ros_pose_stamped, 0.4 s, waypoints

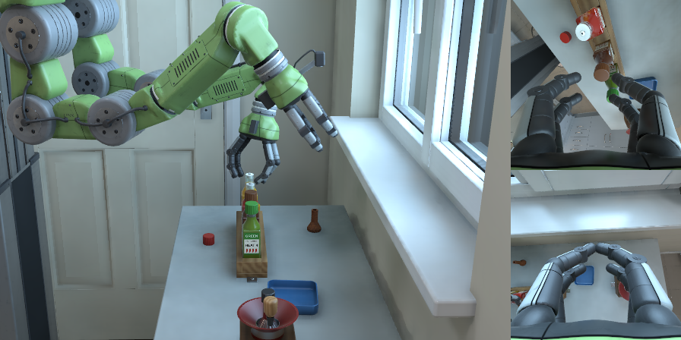R 630 -300 397, 61 0 -79, 0 -100 0, 0, tips 18 -6 146, 18 7 145, -18 24 146, -18 -24 146. L 488 2 213, -21 -19 -96, 91 -40 -12, 44, tips 19 30 147, 18 -30 147, -18 -30 147, -18 30 146. Base. Camera 504 -1448 719, 0 95 -32, 100 0 1
right_pose: {position: {x: 0.6296, y: -0.2999, z: 0.3972}, orientation: {x: 0.946, y: 0.001, z: 0.323, w: 0.001}}
right_gripper: {position: 0.0000}
right_thumb: {thumb_x: 0.0182, thumb_y: -0.0064, thumb_z: 0.1457}
right_index: {index_x: 0.0184, index_y: 0.0067, index_z: 0.1451}
right_middle: {middle_x: -0.0184, middle_y: 0.0239, middle_z: 0.1462}
right_ring: {ring_x: -0.0184, ring_y: -0.0240, ring_z: 0.1461}
left_pose: {position: {x: 0.4876, y: 0.0025, z: 0.2129}, orientation: {x: 0.824, y: 0.548, z: -0.141, w: 0.020}}
left_gripper: {position: 0.0437}
left_thumb: {thumb_x: 0.0188, thumb_y: 0.0302, thumb_z: 0.1468}
left_index: {index_x: 0.0184, index_y: -0.0295, index_z: 0.1466}
left_middle: {middle_x: -0.0184, middle_y: -0.0299, middle_z: 0.1470}
left_ring: {ring_x: -0.0184, ring_y: 0.0296, ring_z: 0.1464}
base: {forward: 0.0000, left: 0.0000, turn_left: 0.000}

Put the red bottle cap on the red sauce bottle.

right_pose: {position: {x: 0.6291, y: -0.3002, z: 0.3970}, orientation: {x: 0.946, y: 0.001, z: 0.323, w: 0.001}}
right_thumb: {thumb_x: 0.0182, thumb_y: -0.0042, thumb_z: 0.1448}
right_index: {index_x: 0.0184, index_y: 0.0047, index_z: 0.1445}
right_middle: {middle_x: -0.0184, middle_y: 0.0234, middle_z: 0.1465}
right_ring: {ring_x: -0.0184, ring_y: -0.0236, ring_z: 0.1464}
left_pose: {position: {x: 0.4552, y: 0.0171, z: 0.2060}, orientation: {x: 0.575, y: 0.812, z: -0.099, w: -0.025}}
left_gripper: {position: 0.0440}
left_thumb: {thumb_x: 0.0188, thumb_y: 0.0303, thumb_z: 0.1469}
left_index: {index_x: 0.0184, index_y: -0.0290, index_z: 0.1463}
left_middle: {middle_x: -0.0184, middle_y: -0.0302, middle_z: 0.1470}
left_ring: {ring_x: -0.0184, ring_y: 0.0297, ring_z: 0.1464}
base: {forward: -0.0004, left: -0.0002, turn_left: 0.000}
